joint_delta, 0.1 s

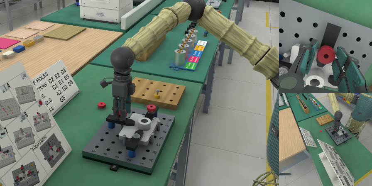R joints 123 29 58 93 -61 -76 -108, 789 -98 121, -1 -1 -100, -34 -94 1, 43. Torso joints 583. Base. Camera 780 1008 815, -5 -88 -48, -100 4 3

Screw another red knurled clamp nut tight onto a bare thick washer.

R487505519499487488395487 B500500500
